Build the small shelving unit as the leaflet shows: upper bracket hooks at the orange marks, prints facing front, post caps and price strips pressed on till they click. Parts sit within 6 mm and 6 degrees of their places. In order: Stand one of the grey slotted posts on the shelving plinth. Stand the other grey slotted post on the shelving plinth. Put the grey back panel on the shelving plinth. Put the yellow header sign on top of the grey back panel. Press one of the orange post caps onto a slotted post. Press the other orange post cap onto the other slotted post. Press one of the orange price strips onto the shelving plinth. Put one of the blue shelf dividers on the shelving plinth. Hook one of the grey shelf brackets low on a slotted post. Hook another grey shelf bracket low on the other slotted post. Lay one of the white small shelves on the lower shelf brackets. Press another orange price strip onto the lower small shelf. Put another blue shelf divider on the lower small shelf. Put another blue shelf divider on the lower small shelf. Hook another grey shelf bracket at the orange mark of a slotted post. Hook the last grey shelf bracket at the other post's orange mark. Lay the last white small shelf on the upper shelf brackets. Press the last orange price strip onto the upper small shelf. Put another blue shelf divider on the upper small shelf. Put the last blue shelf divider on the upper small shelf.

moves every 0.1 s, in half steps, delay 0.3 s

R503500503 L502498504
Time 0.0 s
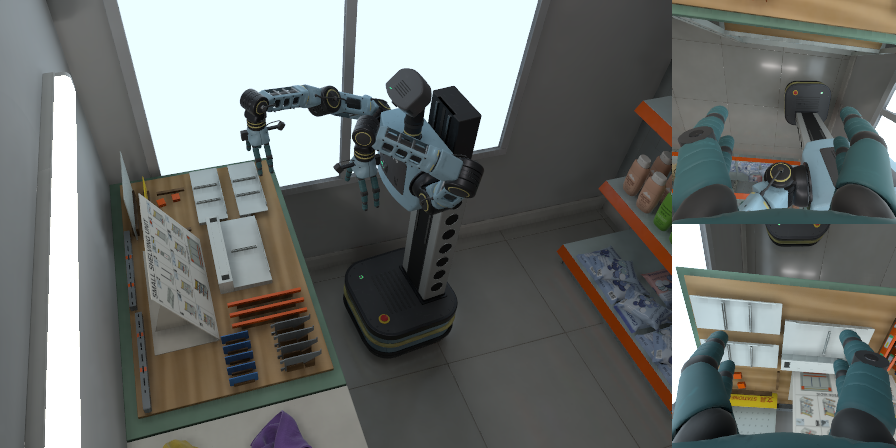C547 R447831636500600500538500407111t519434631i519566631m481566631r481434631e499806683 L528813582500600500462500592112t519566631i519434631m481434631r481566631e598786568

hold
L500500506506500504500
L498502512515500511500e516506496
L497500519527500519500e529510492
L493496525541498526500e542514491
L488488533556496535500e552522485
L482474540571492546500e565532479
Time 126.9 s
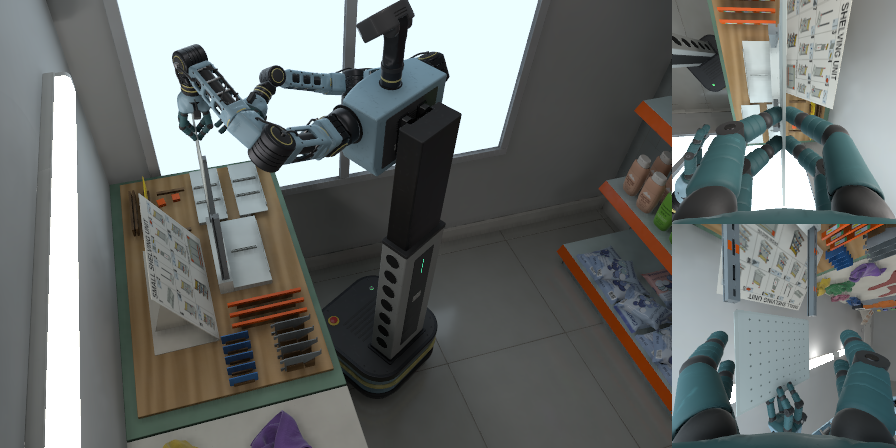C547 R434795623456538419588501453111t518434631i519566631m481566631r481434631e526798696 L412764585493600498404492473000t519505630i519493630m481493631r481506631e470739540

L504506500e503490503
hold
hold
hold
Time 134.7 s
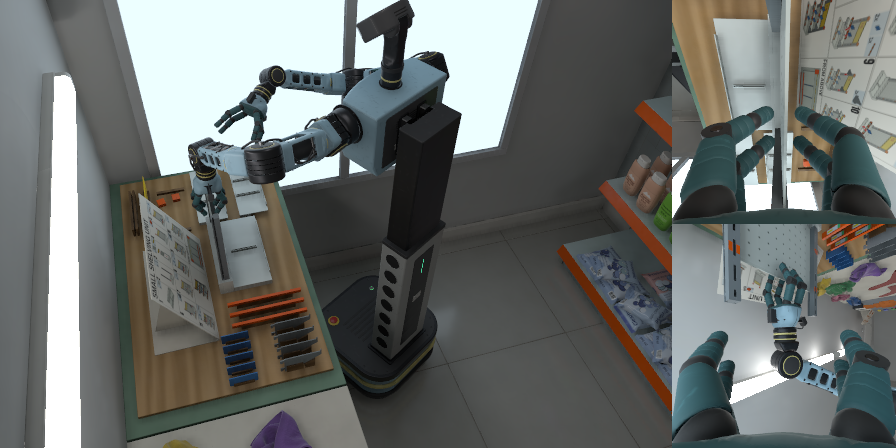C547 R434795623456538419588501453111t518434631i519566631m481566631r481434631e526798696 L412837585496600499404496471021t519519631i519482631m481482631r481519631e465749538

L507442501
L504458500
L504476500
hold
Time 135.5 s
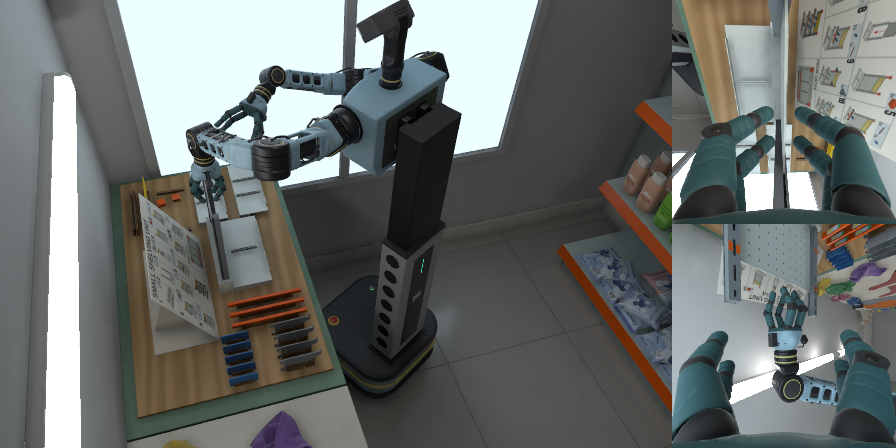C547 R434795623456538419588501453111t518434631i519566631m481566631r481434631e526798696 L413824586496600499404495471021t519519631i519482631m481482631r481519631e470745537

R571486551t500512500i500488500m500488500 L536466520508530499500
R592482565t500512500i500489500m500489500r500510500 L548456526510538498500
R608480576t500512500i500489500m500489500r500510500 L553450528511544495500
R614478580t500512500i500489500m500489500r500510500 L555448529513548495500
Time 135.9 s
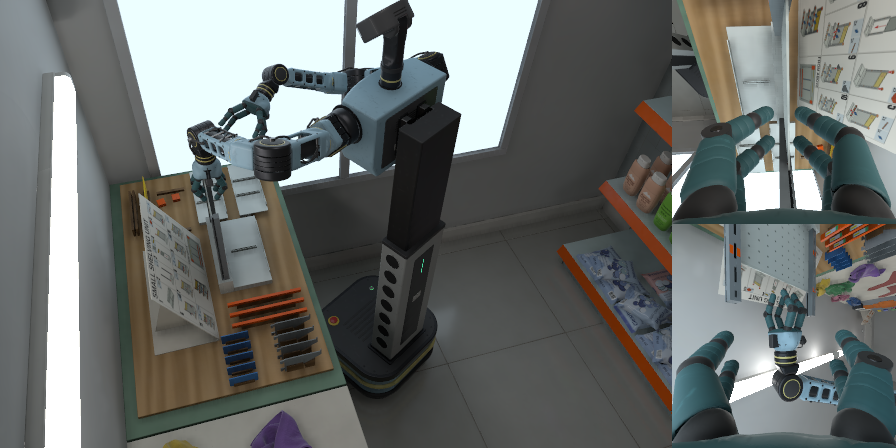C547 R438794627455538419588501452095t518445631i519557631m481557632r481443632e529801701 L415821587496600501402497479021t519519631i519482631m481482631r481519631e472744536

R614480580t500512500i500489500m500489500r500510500 L554450530513548495500
R614480580t500512500i500489500m500489500r500510500 L551452529513546495500
R614480580t500512500i500489500m500489500r500510500 L544460523509538496500
R615480582t500512500i500489500m500489500r500510500 L536468518507528497500
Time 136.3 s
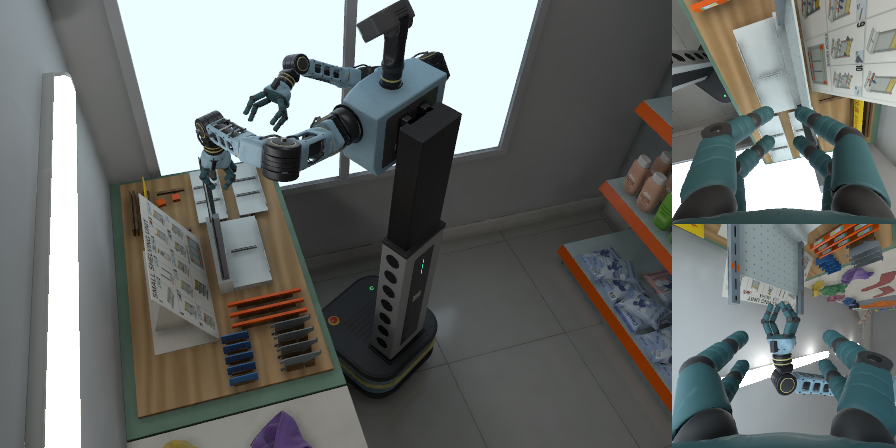C547 R453791639455538419587501451073t518457631i519546631m481546632r481453632e538805711 L423814592499600508400499501021t519518631i519482631m481482631r481519631e476743534

R615478582t500512500i500488500m500488500r500511500 L524480512505518496500
R615478582t500512500i500488500m500488500r500511500
R615478582t500505500i500488500m500487500r500512500e604500547
R615480582t500505499i500489499m500494499r500513499
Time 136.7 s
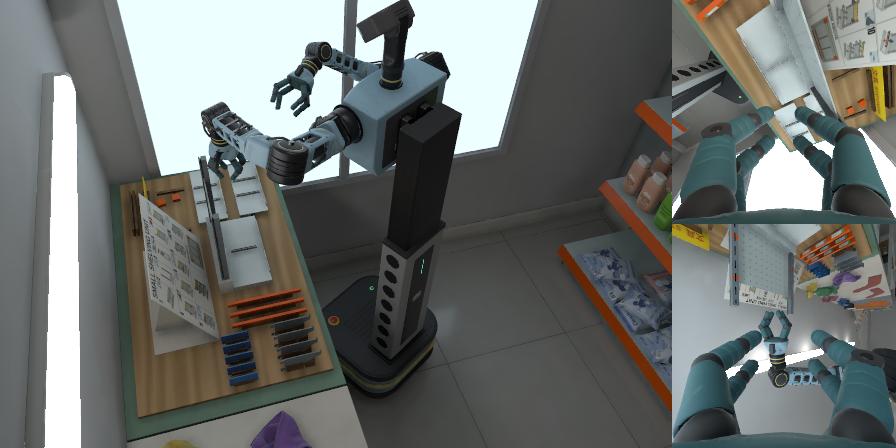C547 R471788652455538419587501451046t518472631i519534631m481534632r481464632e552809722 L429808595503599513402500522021t519518631i519482631m481482631r481519631e479744532

R615480582t500502499i500494499m500493499r500507499
R616480580t500502500i500495500r500507500
R616478580t500505499i500492498m500491498r500508498
R616478580t500501500i500498500m500498500r500503500
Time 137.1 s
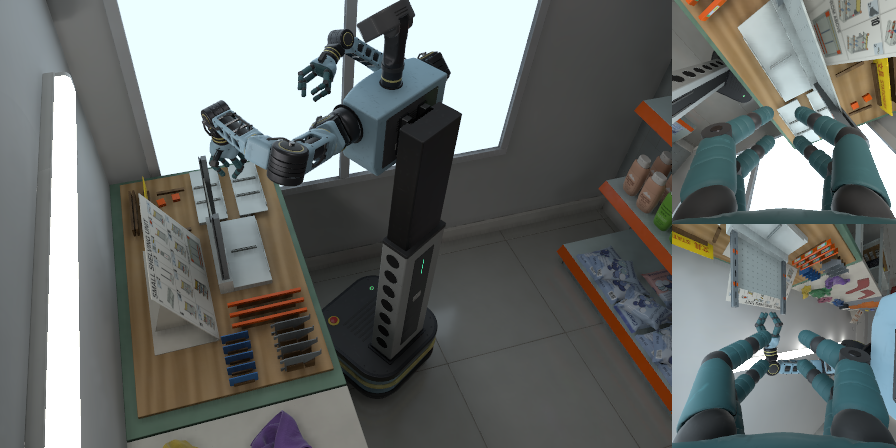C547 R489784666454538419587501451024t518480631i519521631m481522631r481477632e569810730 L430807596504599514403501524021t519518631i519482631m481482631r481519631e479744532

R614478580t500506498i500490497m500490497r500511496
R614480580t500498501i500502501m500502501r500499501
R611480579r500498501
R604480573e592484481
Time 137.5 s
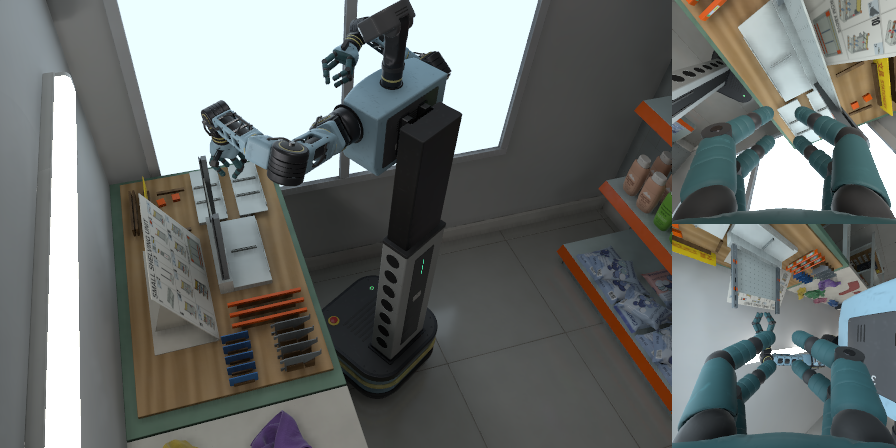C547 R507781680454538419587501451016t518484630i519516630m481516630r481483631e588808733 L430807596504599514403501524021t519518631i519482631m481482631r481519631e479744532

R588484561
R569486545
R544492527
hold
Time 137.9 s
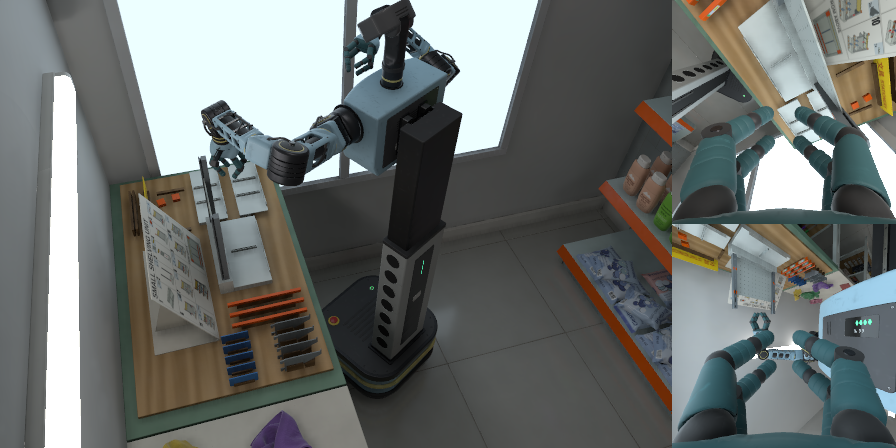C547 R524777693454538419587501451018t518482631i519517631m481517631r481483631e606806731 L430807596504599514403501524021t519518631i519482631m481482631r481519631e479744532

hold
hold
hold
hold
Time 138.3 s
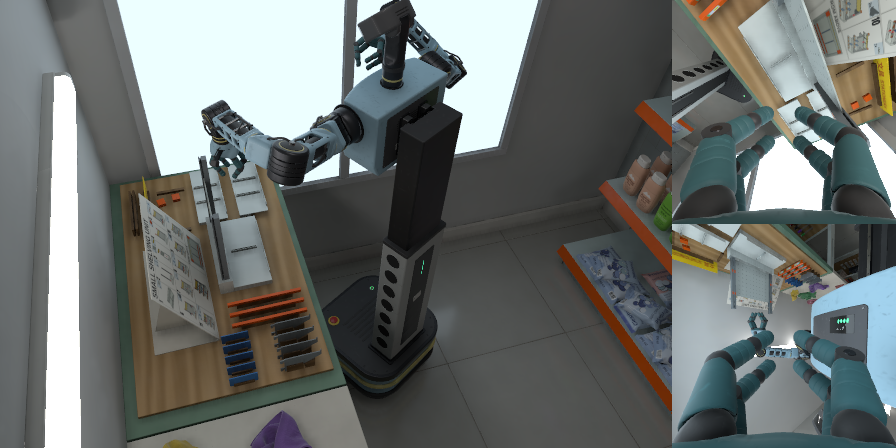C547 R531776697455538419588501452019t518482631i519517631m481518631r481482631e612805729 L430807596504599513403501524021t519518631i519482631m481482631r481519631e479744532

hold
L501498497
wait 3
L502500499
B499500505
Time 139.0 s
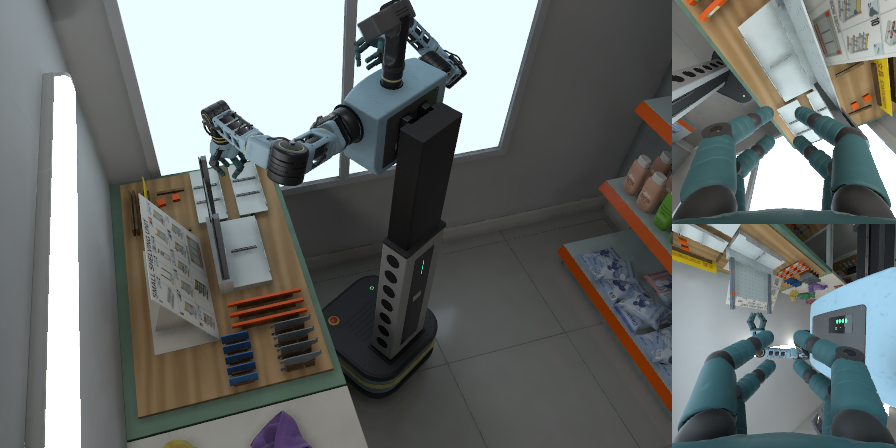C547 R531776697456538419588501453019t518482631i519517631m481518631r481482631e611805729 L430807596504599513403501524021t519518631i519482631m481482631r481519631e479744532

B498501513
B496502522
B495502531
B494502540
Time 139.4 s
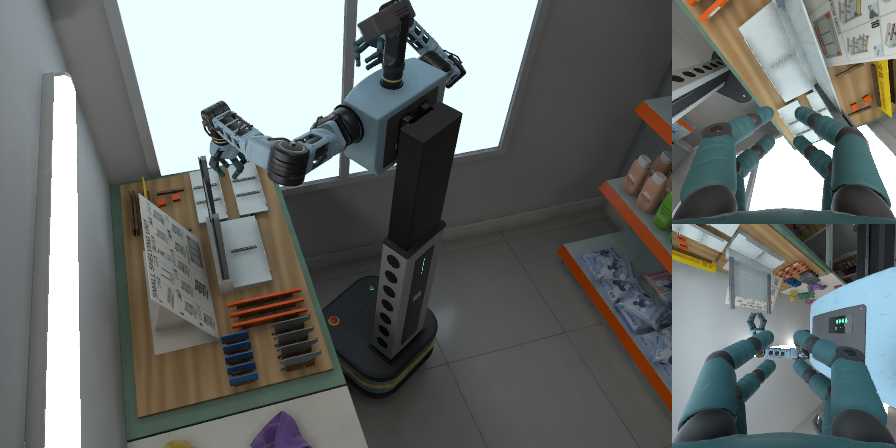C547 R530776697457538418588501453019t518482631i519517631m481518631r481482631e611805729 L430807594504599513403501523021t519518631i519482631m481482631r481519631e479744532

B492503548
B491503556
B490503562
B489504567
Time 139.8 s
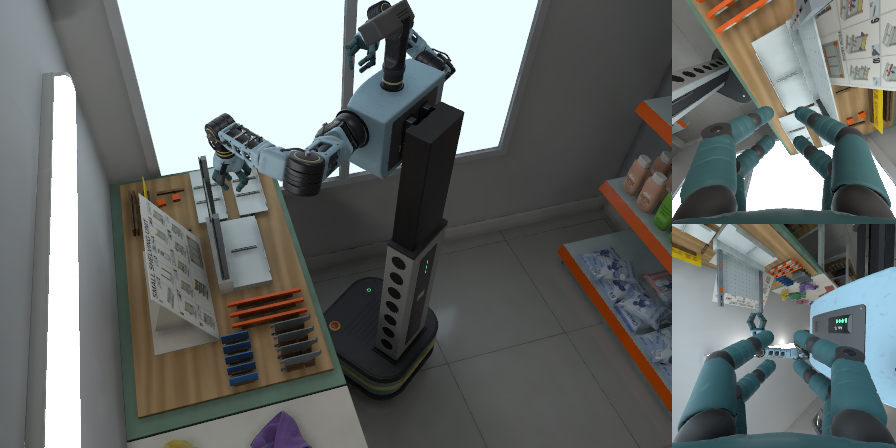C547 R524776691466538414593501463019t518482631i519517631m481518631r481482631e602805732 L435807579503599514401501513021t519518631i519482631m481482631r481519631e489744523

B488505572
B487504576
B487504578
B487505579
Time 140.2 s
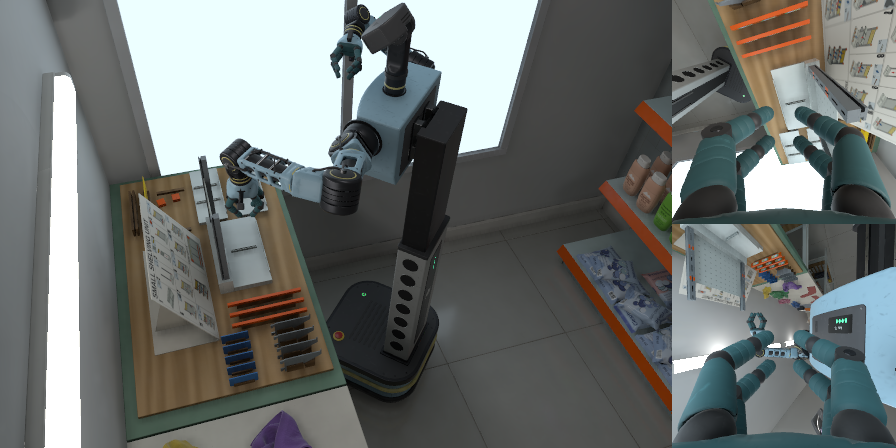C547 R513776679483538409598501482019t518482631i519517631m481518631r481482631e583805734 L448807552500599514400501493021t519518631i519482631m481482631r481519631e511744508

B487505580
B487504580
B487504578
B487504574
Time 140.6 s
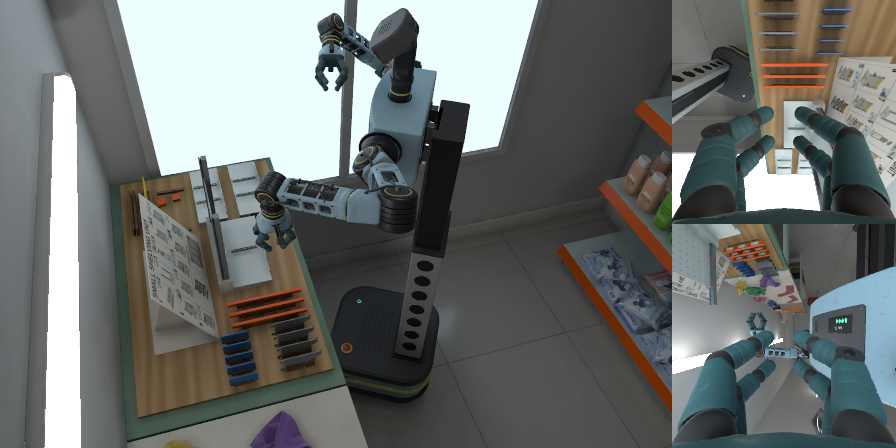C547 R504776661505538408600501506019t518482631i519517631m481518631r481482631e558805732 L471807522497599514405501469021t519518631i519482631m481482631r481519631e542744495

B488504570
L503498503498500501500 B489504566
B490504560
B491503553
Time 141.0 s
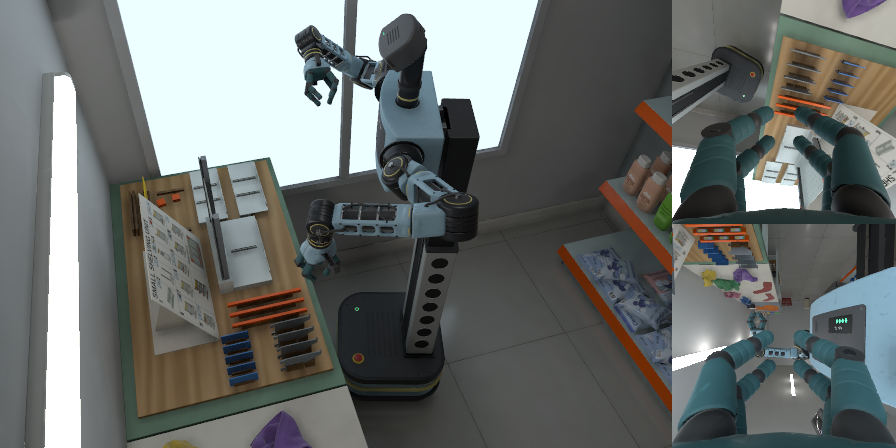C547 R499776643527538412596501529019t518482631i519517631m481518631r481482631e535805724 L500807499493599513415501448021t519518631i519482631m481482631r481519631e576744490

L501498502 B493502545
B494502537
B495502528
B497501520
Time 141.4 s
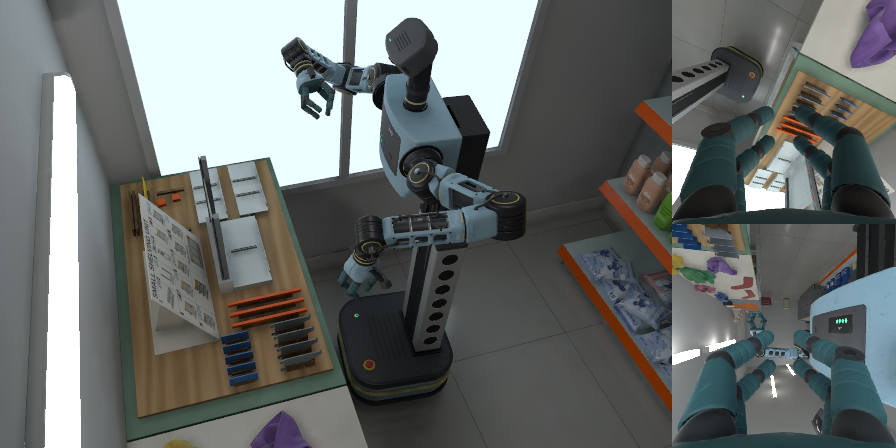C547 R498776628542538418589501546019t518482631i519517631m481518631r481482631e519805714 L525807487491599511425500434021t519518631i519482631m481482631r481519631e603744492

B499501511
B499499505
B499496508
B498492517
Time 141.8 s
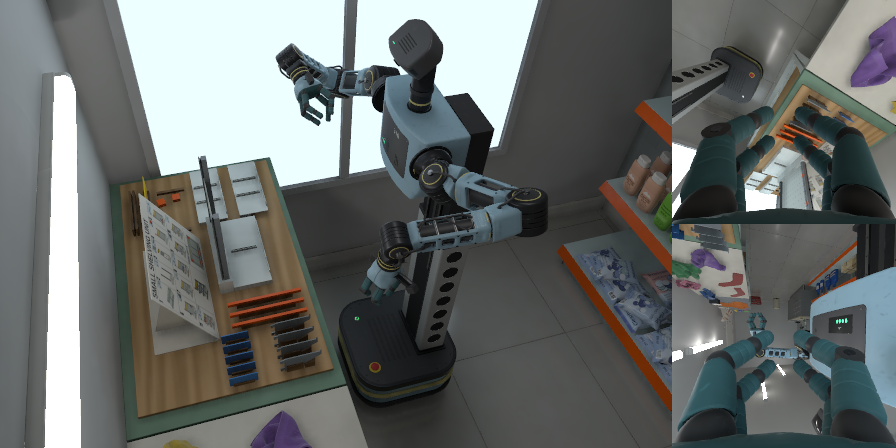C547 R499776622548538421585501553019t518482631i519517631m481518631r481482631e512805708 L537807483490599510431500428021t519518631i519482631m481482631r481519631e615744494

B496487526
B494483535
B494479544
B493475551
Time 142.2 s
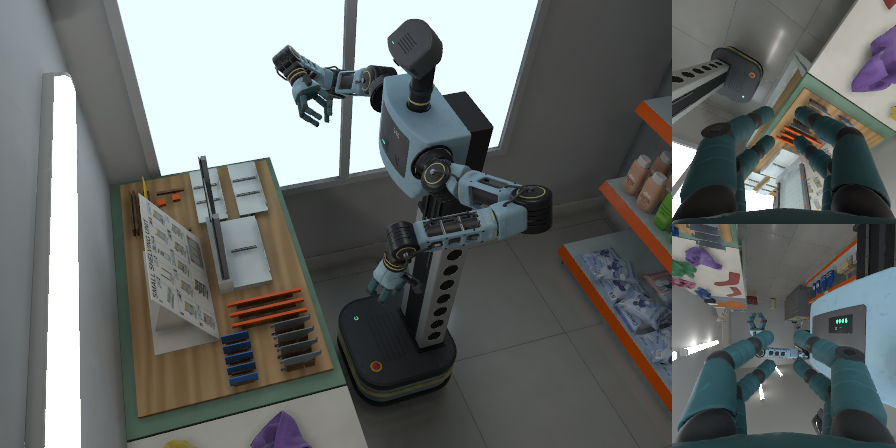C547 R498776621551538423583501556019t518482631i519517631m481518631r481482631e508805707 L541807484490599510434501425021t519518631i519482631m481482631r481519631e619744497

B493472558
B492469564
R500500504 B491467570
B491465574
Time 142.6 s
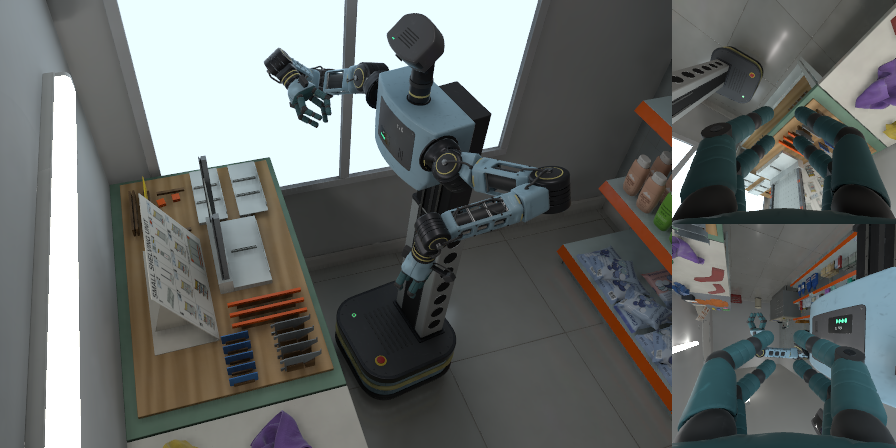C547 R497776620562538431574501567019t518482631i519517631m481518631r481482631e496805707 L559807491489599508445500417021t519518631i519482631m481482631r481519631e633744513

B491463577
B491462579
B491461580
B490461579
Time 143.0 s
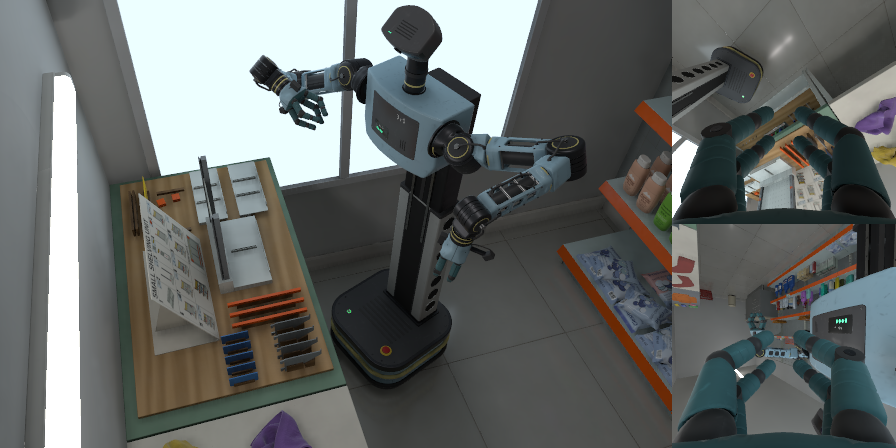C547 R495776618575538446558501582019t518482631i519517631m481518631r481482631e475805702 L583807505487599505464500407021t519518631i519482631m481482631r481519631e650744542

B490462578
B491464576
B492465573
B492467569
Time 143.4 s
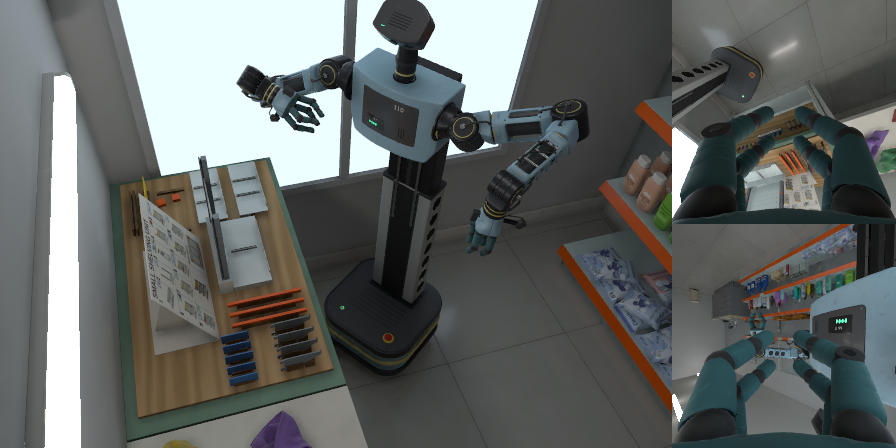C547 R492776615586538466536501593019t518482631i519518631m481518631r481482631e453805692 L606807527486599502488500401021t519518631i519482631m481482631r481519631e662744579

B492470563
B493473557
B493476550
B494480542
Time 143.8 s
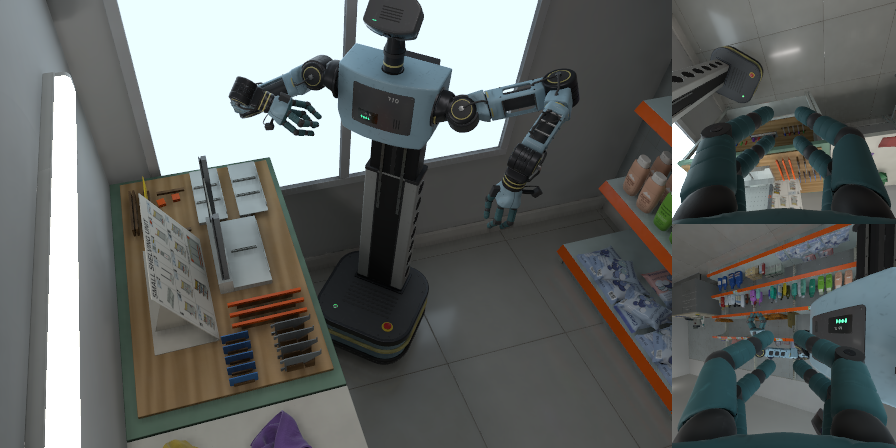C547 R491776612591538486515501599019t518482631i519517631m481518631r481482631e436805678 L621807551486599499510500401021t519518631i519482631m481482631r481519631e665744614

B495484533
B497488525
B498493516
hold
